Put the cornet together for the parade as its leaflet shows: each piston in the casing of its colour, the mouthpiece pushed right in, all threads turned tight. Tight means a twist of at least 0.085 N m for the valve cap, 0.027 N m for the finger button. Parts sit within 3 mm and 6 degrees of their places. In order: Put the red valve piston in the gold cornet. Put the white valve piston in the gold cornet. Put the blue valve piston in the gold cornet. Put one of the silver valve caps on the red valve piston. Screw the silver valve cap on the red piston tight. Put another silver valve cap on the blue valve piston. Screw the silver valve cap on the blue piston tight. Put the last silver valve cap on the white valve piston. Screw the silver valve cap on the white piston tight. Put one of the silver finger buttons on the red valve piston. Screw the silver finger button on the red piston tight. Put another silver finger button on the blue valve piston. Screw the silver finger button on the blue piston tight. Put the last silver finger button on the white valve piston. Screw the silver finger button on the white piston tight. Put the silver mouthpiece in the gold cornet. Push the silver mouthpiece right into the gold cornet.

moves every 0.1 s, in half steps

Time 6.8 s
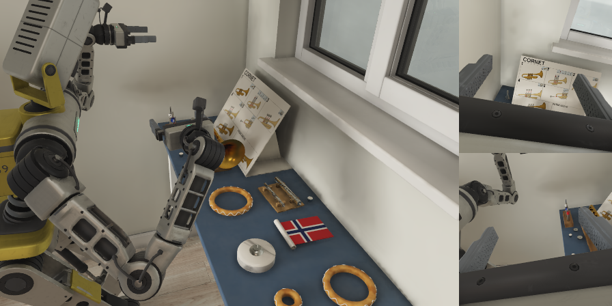C531 R466602466457507590590498543110e457653382 L431577583591507542542505409110e359638580

hold
B505500498
B518500494
B532500490
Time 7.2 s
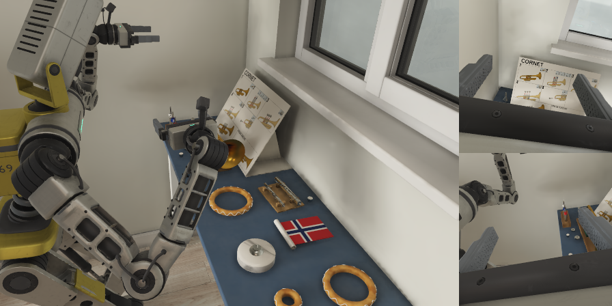C531 R470602466458508590591498542110e460653382 L437576584591507541541505409110e363638581

B537500488
B530500490
B515500496
B502499506
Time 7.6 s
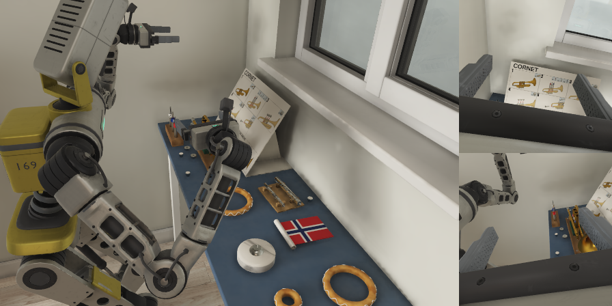C531 R482602467460507591591498540110e470653383 L452577585592507539538505408110e378638585

B497499521
B498500537
L498502502 B500501550
R501500504 B501500560
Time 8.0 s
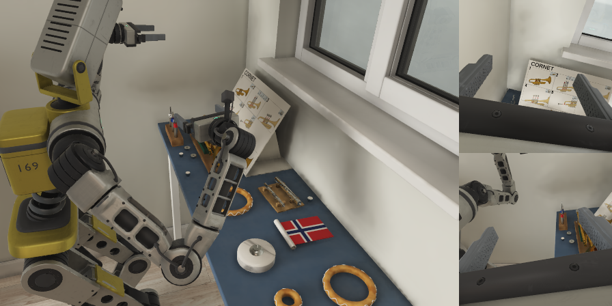C531 R479602478449507586586498551110e477653392 L434577592586507550550505413110e365638583

B500500567
B500500569
R498500500 B500500567
B500500562
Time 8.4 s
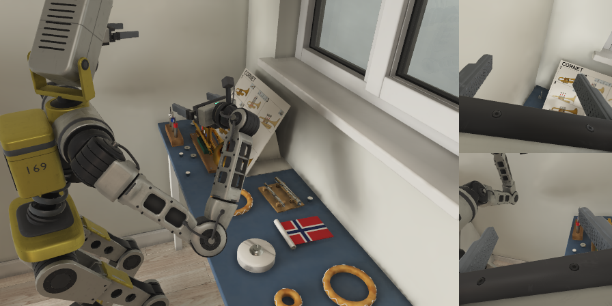C531 R473602496432507573573498568110e489653411 L406577598574507566566505425110e341638575

L500498500 B500500553
B500500541
L502500500 B500500526
R502500498 B500500511
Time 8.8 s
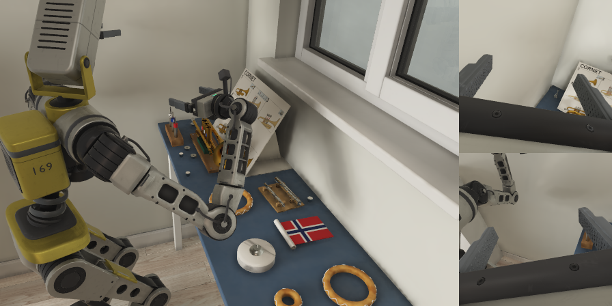C531 R469602505425508565565498576110e494653425 L391577599567507574574505433110e326638568

L504500499
R502500498
hold
hold
hold
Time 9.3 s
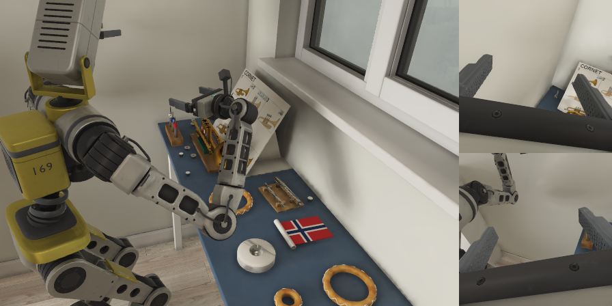C531 R469602505425507565566498576110e495653424 L391577599567507574574505433110e326638568

R517500491500510500500
R535500480500520500500
R550500471500528500500
R557500468500534500500
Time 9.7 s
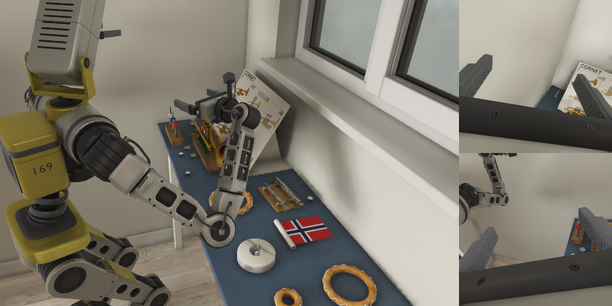C531 R476602501434507575575498566110e494653417 L391577599567507574574505433110e326638568

R561500465500538500500
R562500463500538500500
R564500462500536500500
R563500465500536500500
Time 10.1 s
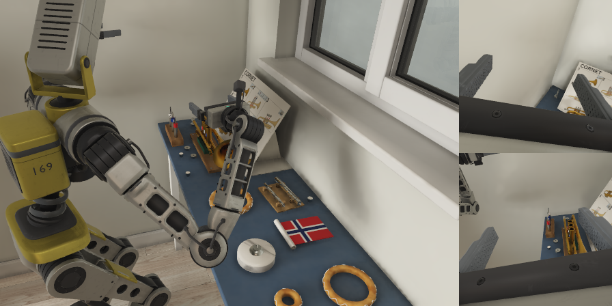C531 R488602494455507589589498545110e490653402 L391577599567507574574505433110e326638568

R551500469500530500500
R538500475500522500500
R522500488500512500500
hold
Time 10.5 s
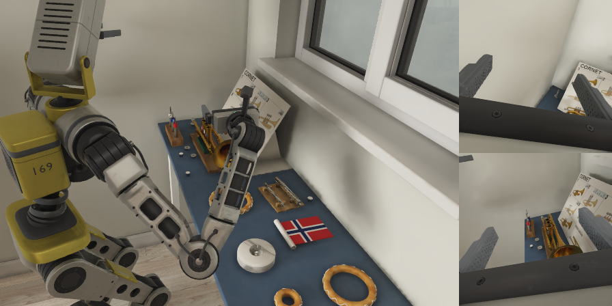C531 R498602487474507596596498526110e486653395 L391577599567507574574505433110e326638568

hold
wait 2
L500498500
L500494502501500496500
L503488506501498492500
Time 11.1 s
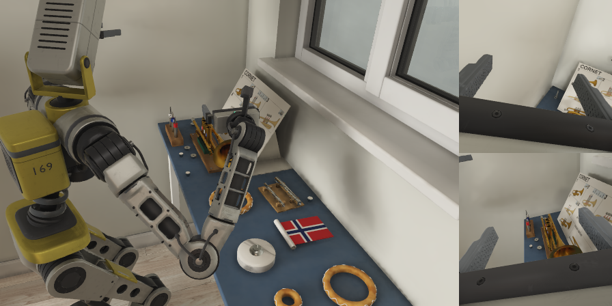C531 R498602487474507596597498526110e486653395 L391576599567506574574504433110e326638568

L506482509502498487500
L506476509503498483500
L504470511502498479500
L506464513504498475500
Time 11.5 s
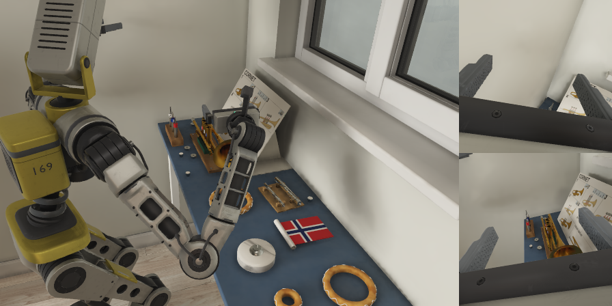C531 R498602487474507596597498526110e486653395 L392571601566497575575496434110e326638569

L509458515505500473500
L508454513507500470500
L506450511509502468500
L508446509512504465500e505500503
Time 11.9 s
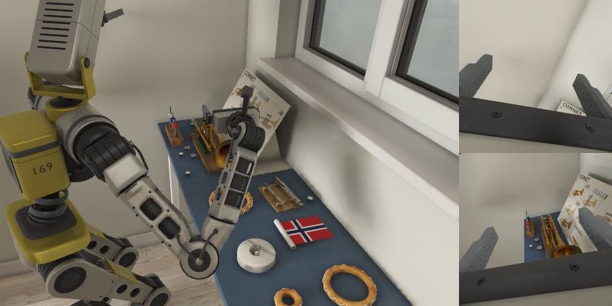C531 R498602487474507596597498526110e486653395 L394561604563479575573483434110e328637570

L509444506514504463500e503498504
L510442500516508463500e507496505
L513440494518512464500e509498506
L516442487520516466500e509496506
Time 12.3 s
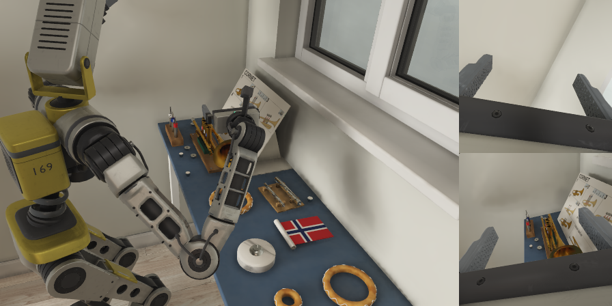C531 R498602487474507596597498526110e487653396 L397548604558454567562472427110e329636571

L521446478523520468500e509496506
L525450467525524471500e509496506
L531458458528528477500e509496506
L542470450532532484500e509496506
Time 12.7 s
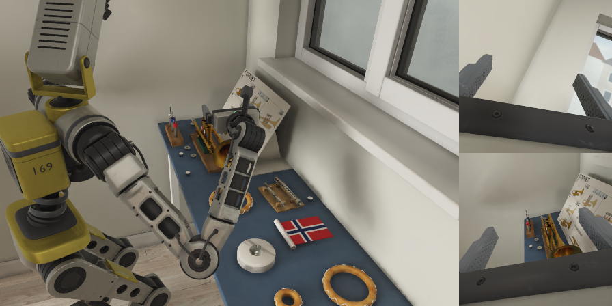C531 R498602487474507596597498526110e486653395 L402537598556431546542476412110e331635573

L551484442531536490500e509496506
L559500433533540500500e509494506
L568518425532544511500e510494508
L578540421530548521500e510492508
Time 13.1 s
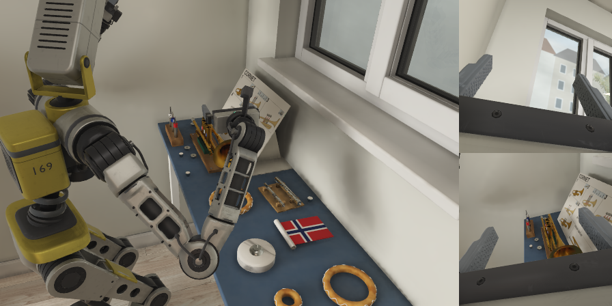C531 R498602487474507596597498526110e486653396 L415537583564424510513498401110e333633574

L585564420526550532500e512492508
L591590417520554543500e514492510
L591608415511554553500e516492511
L583614418503550560500e523488514
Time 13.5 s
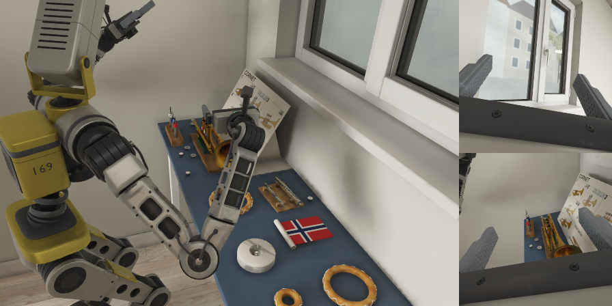C531 R498602487474507596597498526110e486653395 L434555565580447471472510404110e337632577

L572618424495544566500e525486514
L563624430492536570500e525484514
L554628436492530572500e531484515
L546628441491522573500e533486514
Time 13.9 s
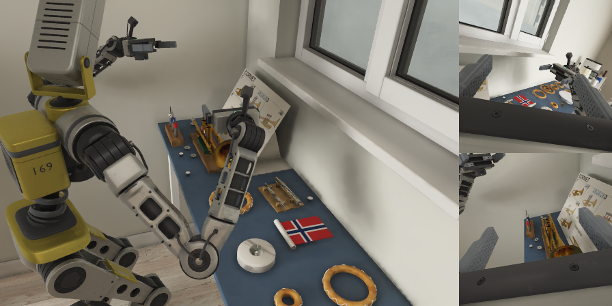C531 R498602487474507596597498526110e486653395 L449582550585489448447483417110e343629580

L539626446491514573500e537484514
L530622450492508572500e539484513
L523620457494500572500e541482513
L517616469498492569500
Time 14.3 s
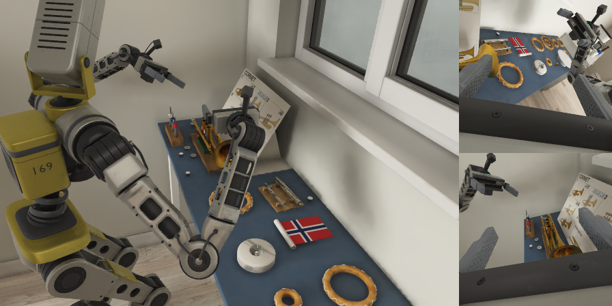C531 R498602487474507596597498526110e486652395 L456609539576530443460452422110e351626582

L509612480504484566500
L503606491507478564500e540474509
L498600502510472559500e536466510
L495592515516466554500e536466508
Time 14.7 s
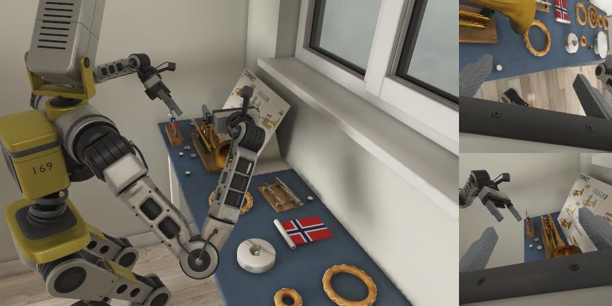C531 R498602487474507596597498526110e486653395 L457633537561566456499445416110e360620585

L488582526521462547500e532468507
L486570537521458541500e533470502
Re499502504 L486560545524456534500e529468503
L487550551527454526500e527462501
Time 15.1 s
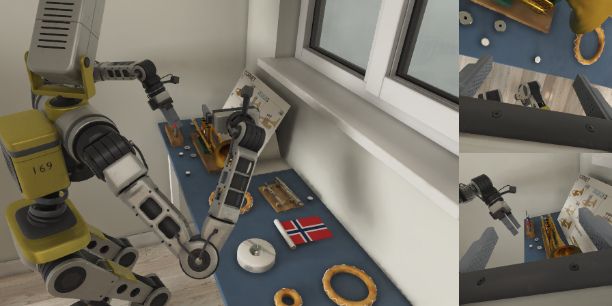C531 R498602487474507596597498526110e486653396 L455647543547586481535462415110e367614585

L485540555528454519500e524468500
L484526558527456516500e522470500
L484518558528458509500e518470499
L486510557527460505500e520470497
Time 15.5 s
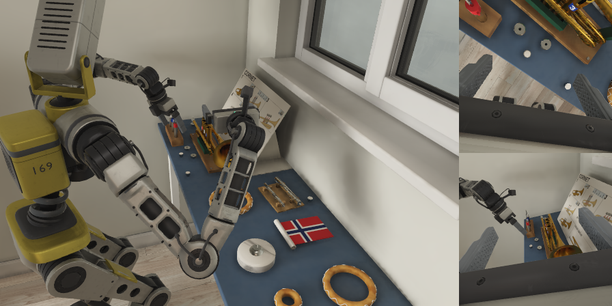C531 R498602487474507596597498526110e486653396 L451656557534592518570488429110e371607585

L485504553527464501500e514472498
L487498551526466497500e515474495
L488494547526470495500e513472496
L490490544523474494500e508472497
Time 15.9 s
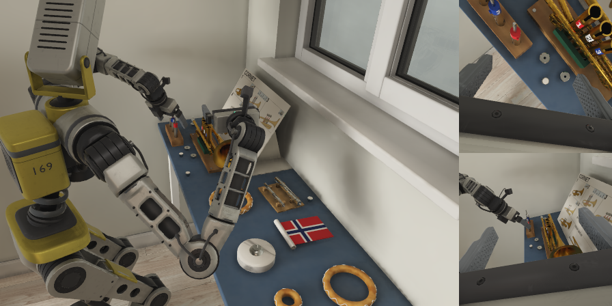C531 R498602487474507596597498526110e486653396 L448656568527586544586499448110e374601585

L491488538519476493500e506478497
L491488532517480493500e508484497
L492490526515484495500e510488496
L494490521513488496500e506488497
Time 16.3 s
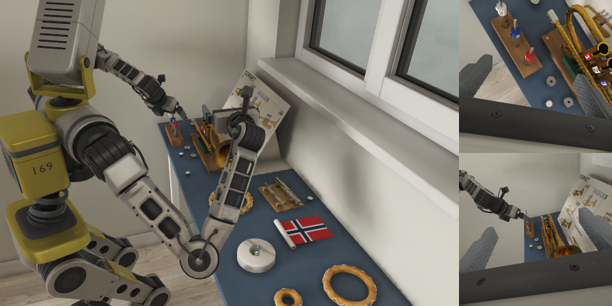C531 R498602487474507596597498526110e486653396 L447653576523577559593501462110e376597584

L495492517509490494500e502490498
L498494511506494497500
hold
hold
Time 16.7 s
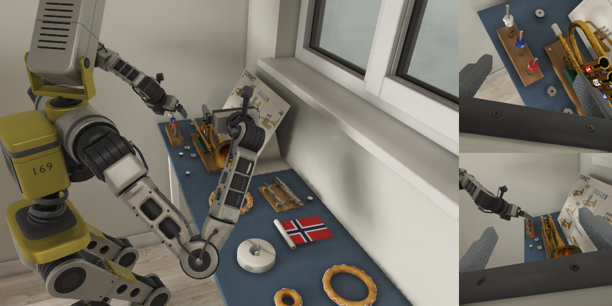C531 R498602487474507596597498526110e486653396 L446652578522574564594500467110e376595584

L498500500
hold
L500500500
L503506506500500498460
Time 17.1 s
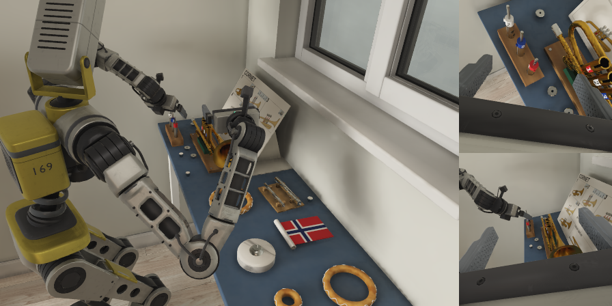C531 R498602487474507596597498526110e486653396 L446652579522574564594500467109e376595584

L507522517500500498460
L509534527500498500460
L509532527500498500460
L508526521500500500461
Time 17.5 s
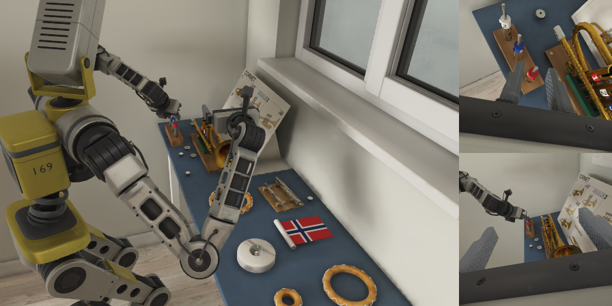C531 R498602487474507596597498526110e486653396 L448658584522574564595500468017e376599584

L505520517
L504516513
hold
L500502502
